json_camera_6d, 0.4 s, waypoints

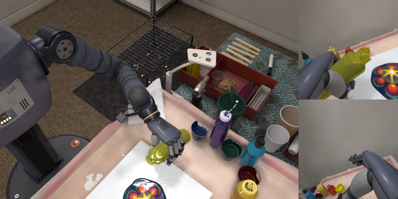R -185 326 487, 80 -24 54, 57 56 -60, 96, tips 15 -12 123, 21 106 124, 4 106 125, -13 107 122, -28 104 102. L 56 193 868, 12 92 36, -74 -16 65, 4, tips 16 -31 121, 19 -56 124, 4 -45 121, -12 -51 121, -28 -67 110. Camera 915, -2 -60 -80
{"right": {"position": [-0.185, 0.326, 0.487], "rotation": [0.162, -0.792, -0.589, 0.573, 0.561, -0.597], "gripper": 0.096, "thumb": [0.015, -0.012, 0.123], "index": [0.021, 0.106, 0.124], "middle": [0.004, 0.106, 0.125], "ring": [-0.013, 0.107, 0.122], "little": [-0.028, 0.104, 0.102]}, "left": {"position": [0.056, 0.193, 0.868], "rotation": [-0.664, 0.345, -0.663, -0.739, -0.164, 0.654], "gripper": 0.004, "thumb": [0.016, -0.031, 0.121], "index": [0.019, -0.056, 0.124], "middle": [0.004, -0.045, 0.121], "ring": [-0.012, -0.051, 0.121], "little": [-0.028, -0.067, 0.110]}}

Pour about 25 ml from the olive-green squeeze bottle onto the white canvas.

{"right": {"position": [-0.185, 0.326, 0.487], "rotation": [0.162, -0.792, -0.589, 0.573, 0.561, -0.598], "gripper": 0.096, "thumb": [0.015, -0.012, 0.123], "index": [0.021, 0.106, 0.124], "middle": [0.004, 0.106, 0.125], "ring": [-0.013, 0.107, 0.122], "little": [-0.028, 0.104, 0.102]}, "left": {"position": [0.055, 0.193, 0.869], "rotation": [-0.669, 0.363, -0.648, -0.731, -0.168, 0.661], "gripper": 0.000, "thumb": [0.019, -0.057, 0.112], "index": [0.019, -0.040, 0.118], "middle": [0.004, -0.045, 0.121], "ring": [-0.012, -0.049, 0.120], "little": [-0.027, -0.066, 0.109]}}
